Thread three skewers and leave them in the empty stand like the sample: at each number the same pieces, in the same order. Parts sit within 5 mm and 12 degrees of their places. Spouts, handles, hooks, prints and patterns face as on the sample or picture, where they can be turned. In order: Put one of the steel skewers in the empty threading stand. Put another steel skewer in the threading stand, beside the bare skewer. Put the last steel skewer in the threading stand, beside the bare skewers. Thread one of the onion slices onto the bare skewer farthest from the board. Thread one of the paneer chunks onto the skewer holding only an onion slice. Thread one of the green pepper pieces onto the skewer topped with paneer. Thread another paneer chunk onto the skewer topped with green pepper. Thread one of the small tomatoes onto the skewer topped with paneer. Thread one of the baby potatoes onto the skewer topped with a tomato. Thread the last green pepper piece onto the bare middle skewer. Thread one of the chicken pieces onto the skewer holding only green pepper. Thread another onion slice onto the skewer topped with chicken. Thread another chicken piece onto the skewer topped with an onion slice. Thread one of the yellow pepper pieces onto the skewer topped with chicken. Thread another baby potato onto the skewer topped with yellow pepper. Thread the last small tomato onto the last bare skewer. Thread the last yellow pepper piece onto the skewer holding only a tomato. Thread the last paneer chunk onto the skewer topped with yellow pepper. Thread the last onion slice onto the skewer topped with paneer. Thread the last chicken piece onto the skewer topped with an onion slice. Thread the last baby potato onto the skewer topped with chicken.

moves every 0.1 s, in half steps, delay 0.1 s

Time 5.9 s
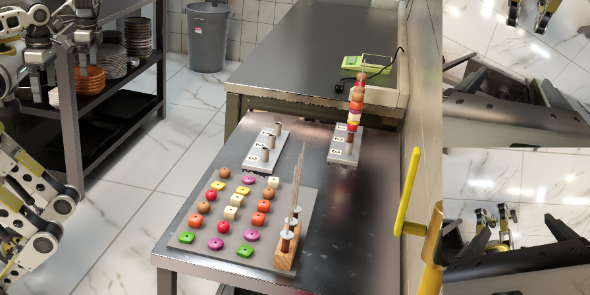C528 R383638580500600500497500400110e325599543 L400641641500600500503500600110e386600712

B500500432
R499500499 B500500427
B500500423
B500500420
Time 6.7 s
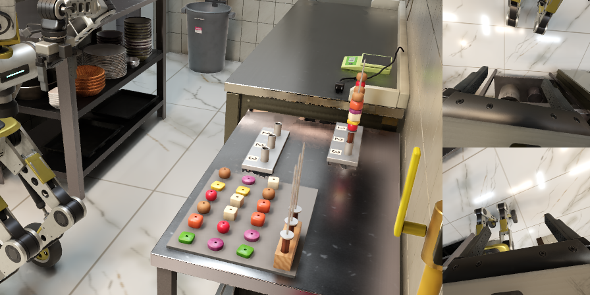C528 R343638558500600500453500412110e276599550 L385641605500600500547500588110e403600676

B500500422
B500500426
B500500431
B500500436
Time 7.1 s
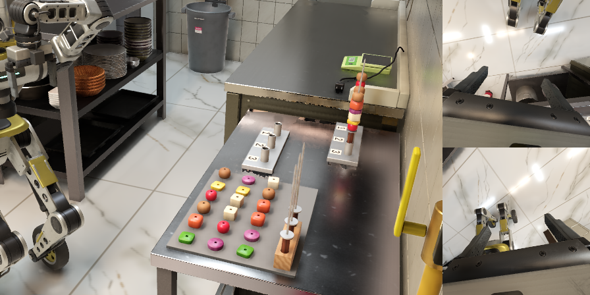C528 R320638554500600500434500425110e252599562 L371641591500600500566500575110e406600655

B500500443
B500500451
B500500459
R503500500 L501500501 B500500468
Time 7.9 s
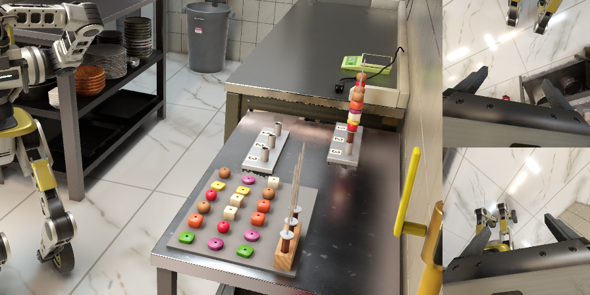C528 R298638556500600500419500441110e232599580 L356641580500600500581500559110e403600633

B515500501
B524500500
B532500500
R501500499 B540500499
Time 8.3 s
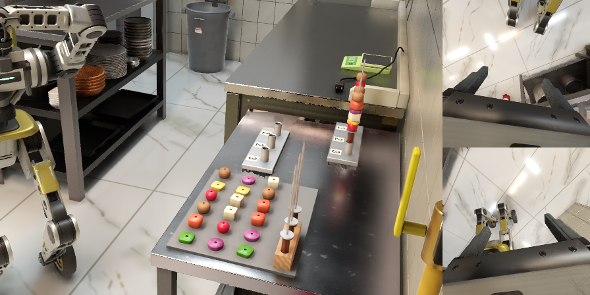C528 R302638550500600500419500441110e235599576 L360641574500600500581500559110e407600629

B548500499
B554500500
B559500500
B563500500
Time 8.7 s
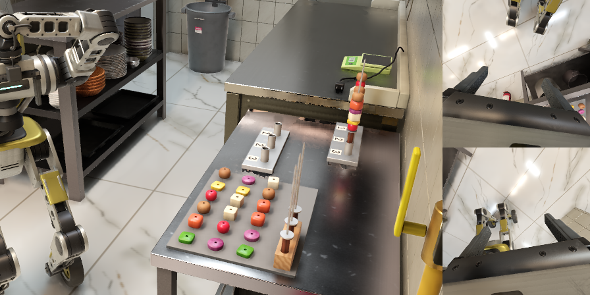C528 R315638533500600500419500441110e247599560 L373641557500600500581500559110e418600613

B567500499
B570500499
B572500500
B572500500
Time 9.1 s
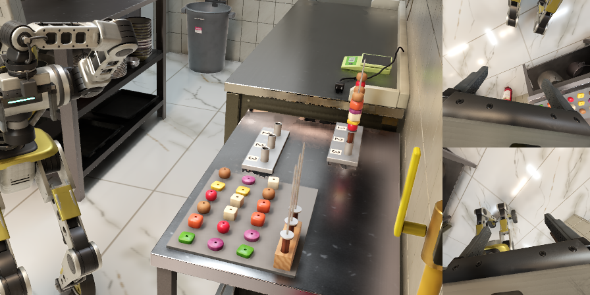C528 R332638510500600500419500441110e263599537 L390641534500600500581500559110e435600590

B571500500
B569500499
B566500499
B562500500
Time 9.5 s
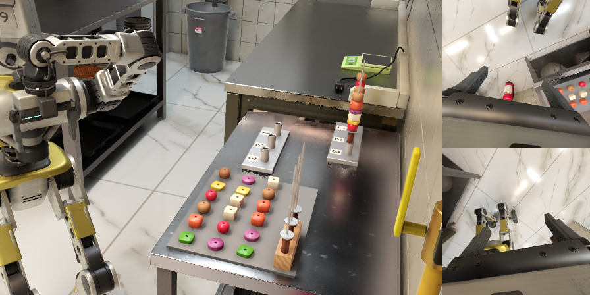C528 R349638485500600500419500441110e281599513 L408641509500600500581500559110e453600565

B556500500
B551500500
B544500500
B537500500
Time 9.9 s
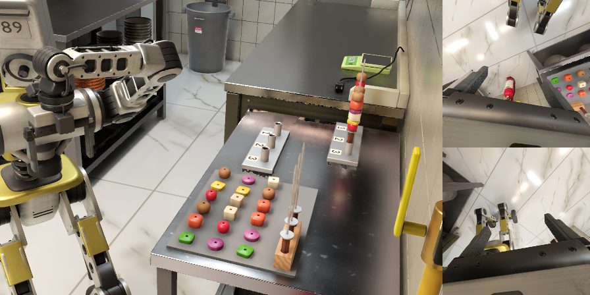C528 R363638466500600500419500441110e296599493 L421641490500600500581500559110e467600545

B529500500
B520500500
B512500500
B504500501
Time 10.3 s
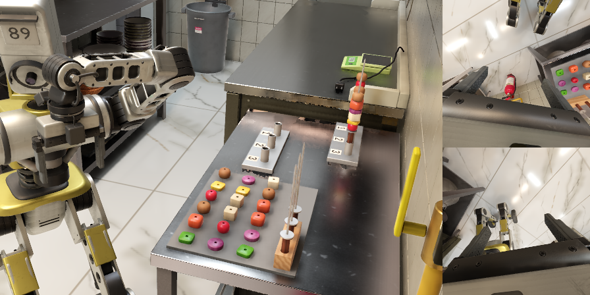C528 R370638457500600500419500441110e303599482 L428641481500600500581500559110e475600535

B500500508
B499500519
L501500501 B500500531
R503500500 B500500542
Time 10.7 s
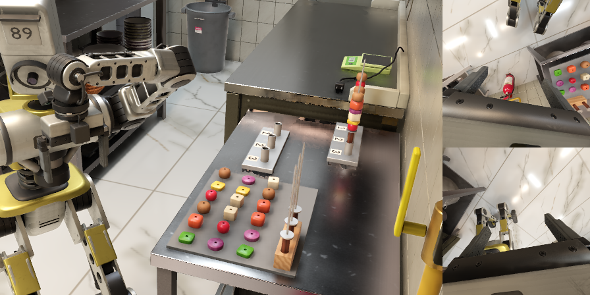C528 R373638456500600500421500438110e306599479 L431641483500600500579500562110e476600536

B500500552
L501500501 B501500560
B501500567
B500500573
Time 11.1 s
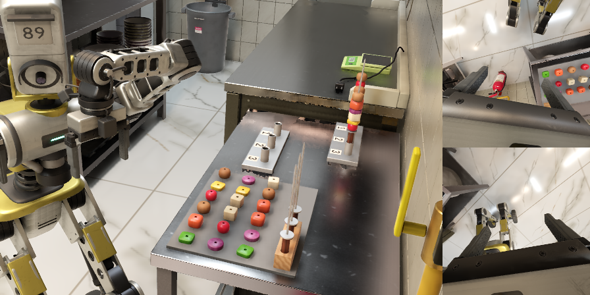C528 R390638455500600500432500426110e318598468 L442641491500600500568500574110e478600549

R501500501 B500500577
B500500579
B500500580
B500500579
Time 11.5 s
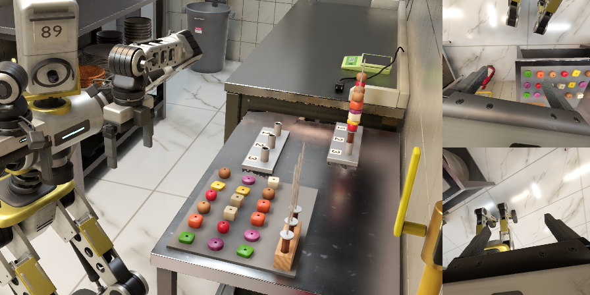C528 R410638458500600500448500414110e340598455 L454641503500600500552500586110e478600570

R500500500 B500500576
B500500572
B500500566
B500500558
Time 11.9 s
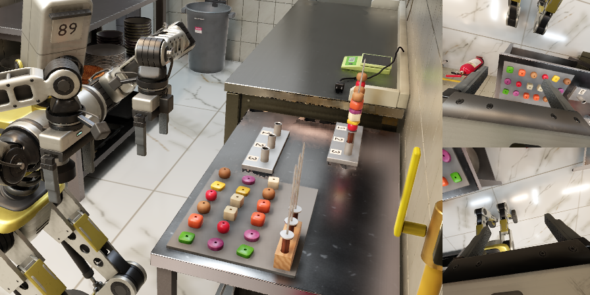C528 R434638467500600500471500404110e364598447 L466641521500600500529500596110e472600590

R499500499 B500500549
B500500539
B500500528
R499500499 B500500516
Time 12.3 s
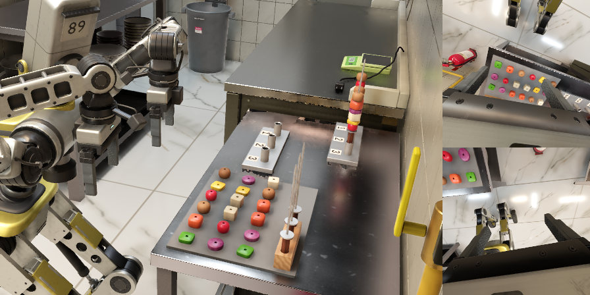C528 R446638474500600500485500401110e381598444 L470641532500600500515500599110e466600602

L500500497
R499500499
hold
hold
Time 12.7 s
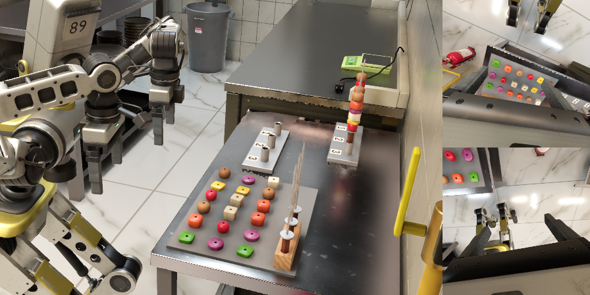C528 R447638474500600500487500401110e384599444 L470641533500600500513500599110e465600604

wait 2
L504500498499500499500
L511502494496500496500
L518504490494500495500
L524506487491500492500
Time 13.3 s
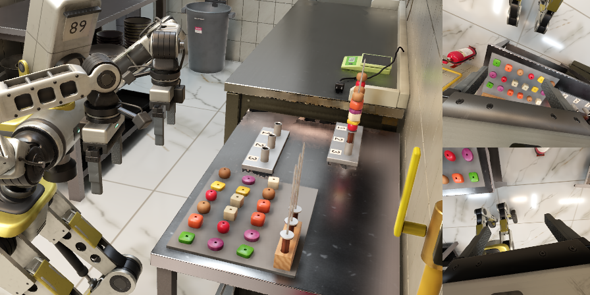C528 R447638475500600500487500401110e384599444 L471641533501600499513501599110e465600604

L531506482488500489500
L539506479487500485500
L547504476485502483500e513516504
L553504476482502481500e516520507
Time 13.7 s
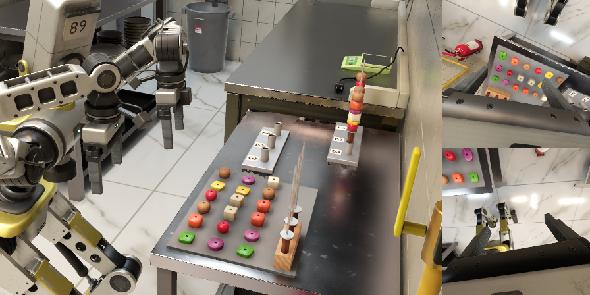C528 R447638475500600500487500401110e384599444 L478642529509599491514508599110e466601605

L559502473481502479500e514520508
L564500470479504475500e513518507
L570496467478504471500e514520508
L575492467476506470500e516522509
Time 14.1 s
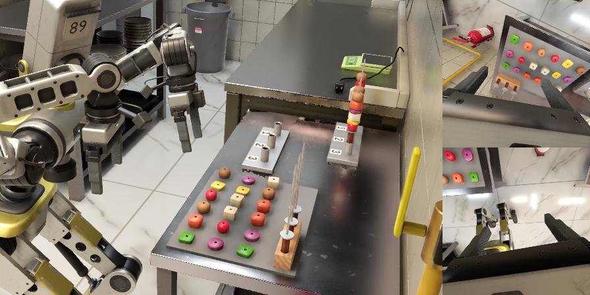C528 R447638475500600500487500401110e384599444 L490643523523595477518519597110e469605606

L578486466476508467500e516524509
L580482468476508464500e516526509
L580476468476510461500e516528512
L578470469477512457500e516530512
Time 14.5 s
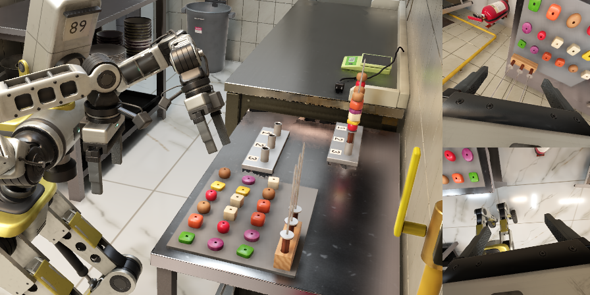C528 R447638475500600500487500401110e384599444 L506640516543581460529529591110e473610607

L576466472477514454500e516532512
L571462474480514451500e516536512
L566458477481516450500e516536512
L557456480484518447500e515538517
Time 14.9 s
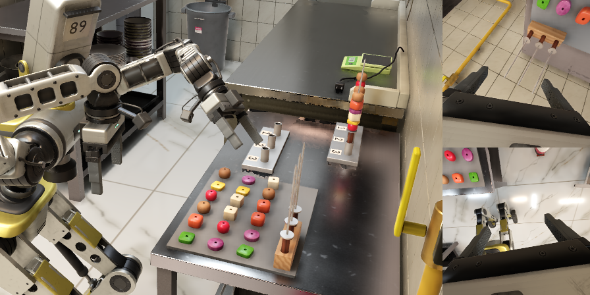C528 R447638475500600500487500401110e384599444 L523633509561556444547531582110e476617610

L546456483487520444500e515540517
L536458485490522441500e513542515
L522460485494524439500e512542517
L511468488498524438500e510546518
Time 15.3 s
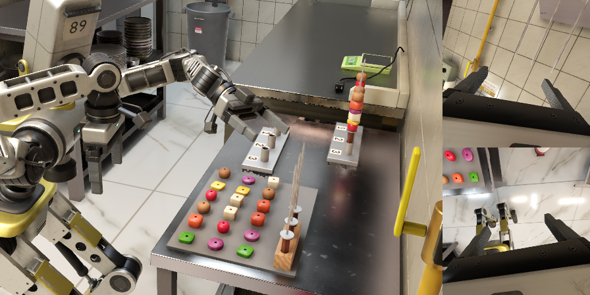C528 R447638475500600500487500401110e384599444 L533624505567523430569515571110e479625613

L500478489501526438500e509546517
L488490489505526436500e508546515
L477496489511524436500e506542514
L466500490515520437500e503534514
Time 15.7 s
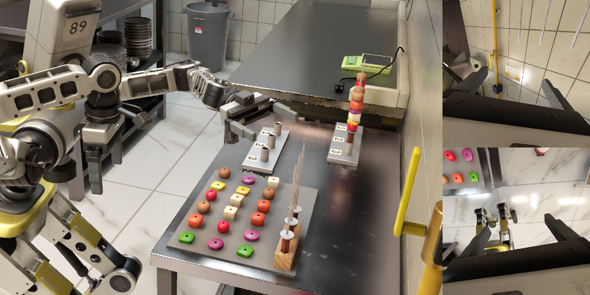C528 R447638474500600500486500401110e384599444 L533619503557495418580480557110e481634616

L463504490518518437500e503528508
L461512488521516437500e502522507
L461520488524514437500e502516504
L460532490528514438500
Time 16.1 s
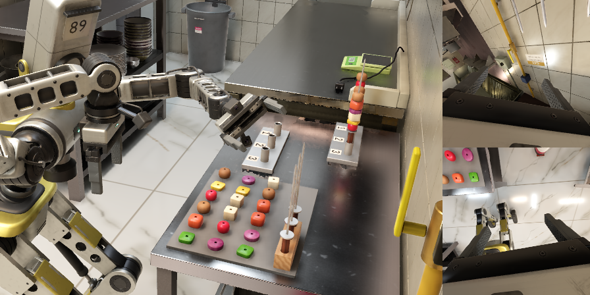C528 R447638475500600500487500401110e384598444 L525620501539483410567438541110e482640618

L462540491529514440500
L464550494531512441500
L470558497532512442500e500516508
L476566499534510444500e500520508
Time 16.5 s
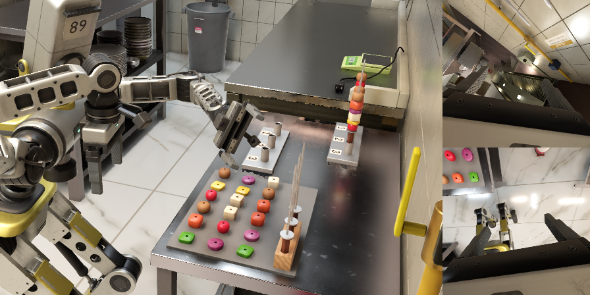C528 R447638475500600500487500401110e384598444 L517629499523489403535408519110e482644620

L484572502537508447500e500518506
L490574505538508448500e500514506
Re500500503 L499576510538506448500e499514507
Re497498500 L505576515537504449500e499514507
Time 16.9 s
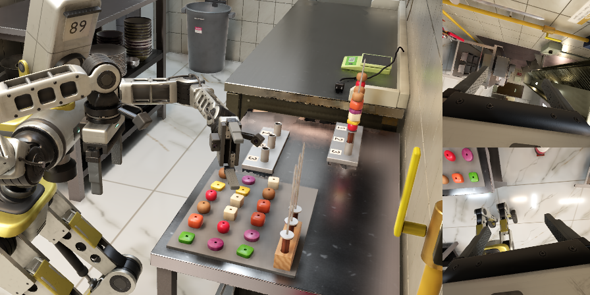C528 R447638474500600500486500401110e384599444 L513644499515507401496400492110e482647621

L512574519537502452500e497514509
L518572522537500455500e497514509
L523566525535500456500e499514504
L529560527536498459500e499510504
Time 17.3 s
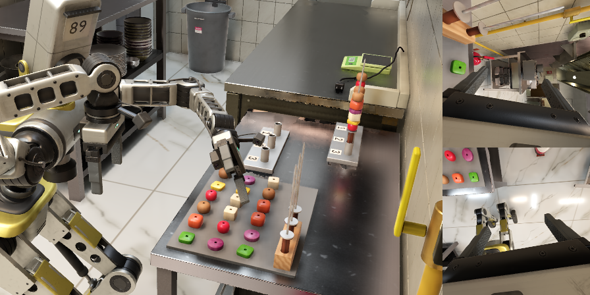C528 R447638475500600500487500401110e384599444 L516660503520527406462414467110e481650623

L532554530534496461500e499510504
L534548532531496464500e499508504
L536542531530496465500e497510506
L538538533529494467500e497514506
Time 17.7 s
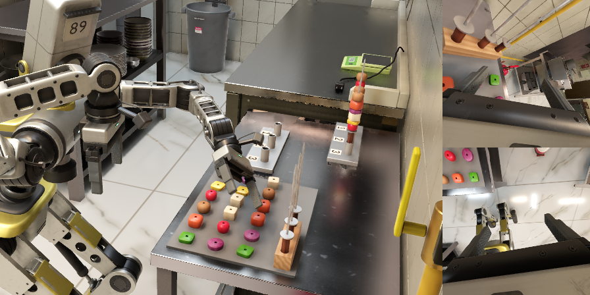C528 R447638475500600500487500401110e384598444 L522671509532542415440439448110e481653624

L536530531524494468500e499508504
L534524532523494470500e499506504
L532518530522492474500e497510506
L529514527519492477500e499510501
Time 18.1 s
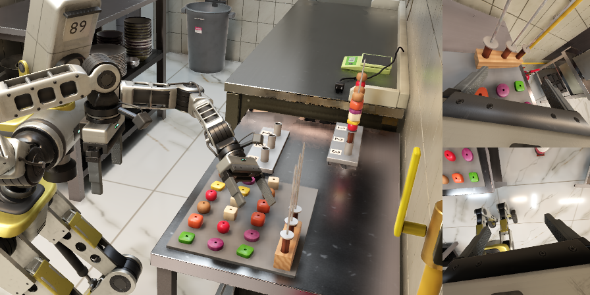C528 R447638475500600500487500401110e384598444 L530678516546548425431466436110e480655625

L526512525518494478500e499508501
L525508523516494480500
L522504521514494483500
L519504518511496486500
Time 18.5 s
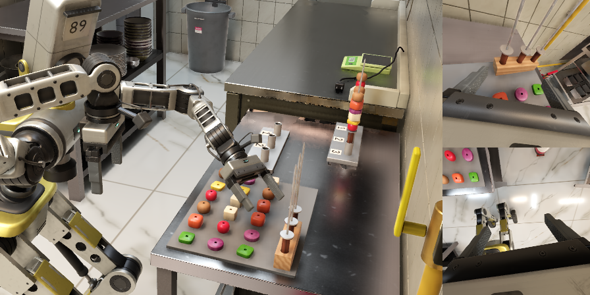C528 R447638475500600500487500401110e384598444 L536681521558548434430487429110e480656626

L515502514508496488500
L510502512508496491500
L506502508505498494500
L506500505
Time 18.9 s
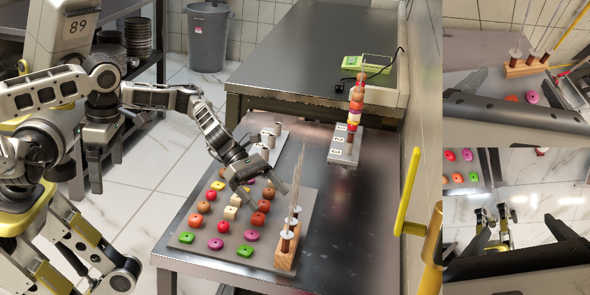C528 R447638475500600500487500401110e384598444 L539682525564547439432498427110e480656626

L503500503501500499500
hold
hold
L510504490500500500492
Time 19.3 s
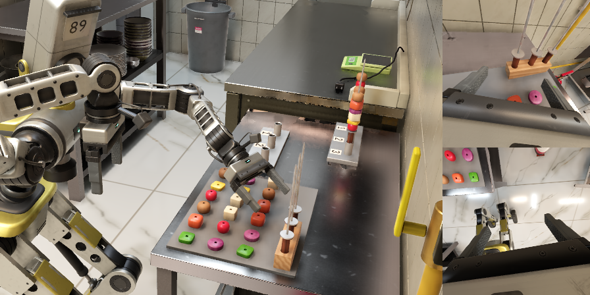C528 R447638475500600500487500401110e384598444 L540682525565547440432500427110e480656626

L523508481
L537516469500500500492
L544518465
L544518465500500500492
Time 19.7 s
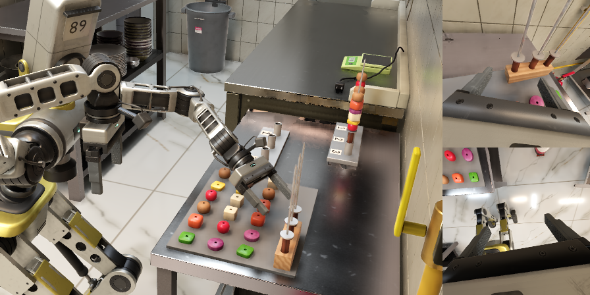C528 R447638475500600500487500401110e384598444 L544683522565547440432500427094e481657621

L540516469
L529512475499500499492
L518508484
L508504494500500500492
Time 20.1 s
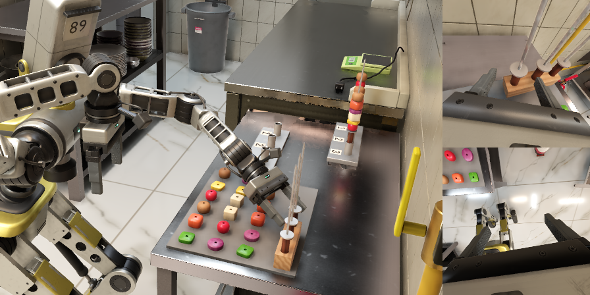C528 R447638475500600500487500401110e384598444 L553687515565547440432500427078e482658611

hold
L500500500500500500492
hold
L500500500500500500492
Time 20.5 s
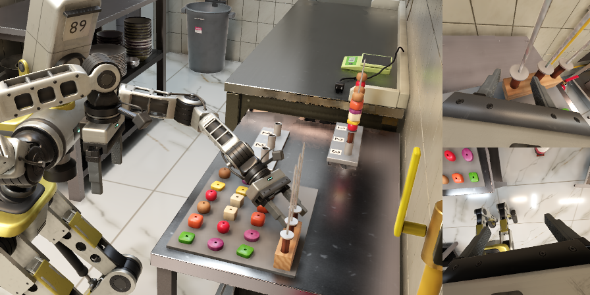C528 R447638475500600500487500401110e384598444 L554687514565547440432500427062e482658609

hold
L500500500500500500492
hold
L500500500500500500492
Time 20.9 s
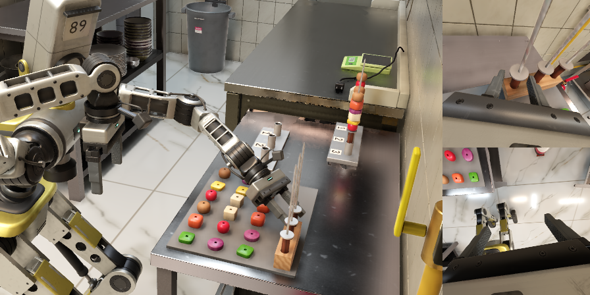C528 R447638475500600500487500401110e384598444 L554687514565547440432500427046e482658609

hold
L500500500500500500492
hold
L500500500500500500492
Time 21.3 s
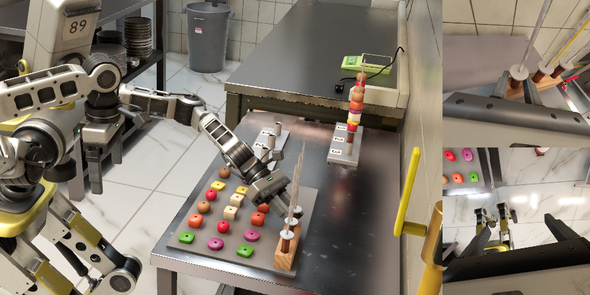C528 R447638475500600500487500401110e384598444 L554687514565547440432500427030e482658609

hold
L500500500500500500492
hold
L500500500500500500493
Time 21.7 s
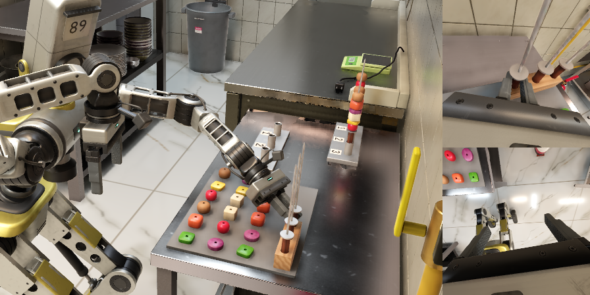C528 R447638475500600500487500401110e384598444 L554687514565547440432500427017e482658609

hold
L500500500500500500493
L500496500
L500476500
L500450500
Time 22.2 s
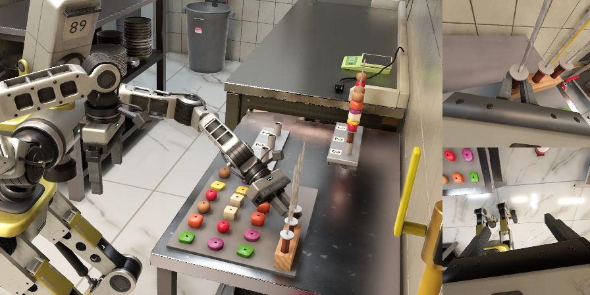C528 R447638475500600500487500401110e384598444 L554687514565547440432500427017e482658609

L500424506
L501412517500498500500
L500422547500496500500
L498446578500494500500e497470571
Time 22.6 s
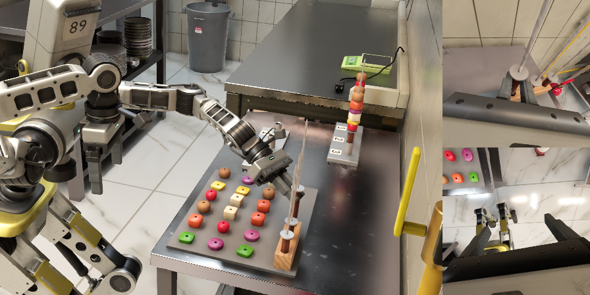C528 R447638474500600500487500401110e384598444 L554671516565547441433500426017e482651611

L499472600500492500500e486486591
L498492608500492500500e480498594
L496502609500492500500e475502591
L498504610500490500500e470502587
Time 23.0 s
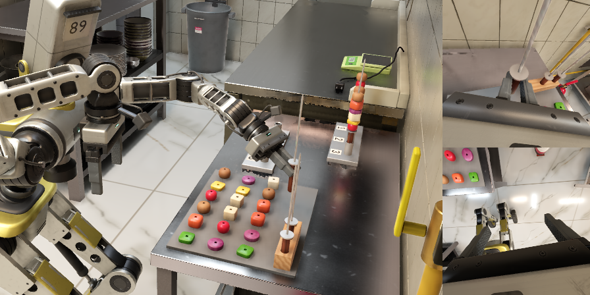C528 R447638475500600500487500401110e384599444 L553666538569547444437500422017e480647628

L498506610500490500500e464502582
L499506609500490500500
L496506609500490500500
L496504609500490500500
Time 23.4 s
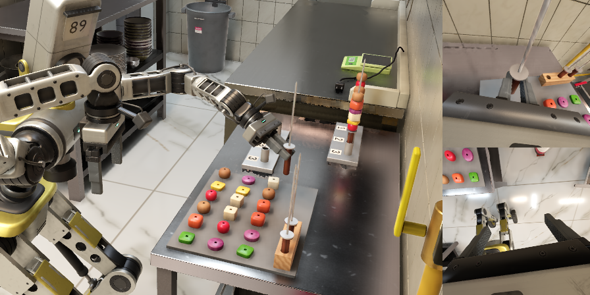C528 R447638475500600500487500401110e384598444 L553667561573547450443500418017e473648646

L498504610500490500500
L499504609500490500500
L498506608501490501500e448494555
L496506609501490501500e446492551
